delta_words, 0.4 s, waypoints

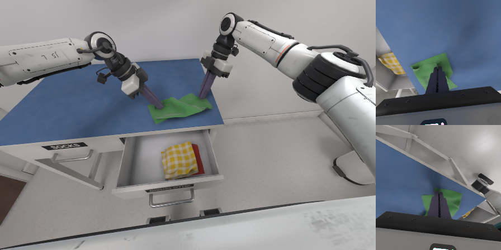R 63 369 461, -30 94 -16, 47 0 -88, 2. L -118 368 397, 44 89 9, -20 0 98, 2. Base. Head -7 52. Camera 1148, 0 78 62, 100 0 0

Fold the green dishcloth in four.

R right 10 up 27 near 7 tipaway 0 open 1 L right 3 up 26 near 3 tipaway 0 open 1 B500500500 E501500
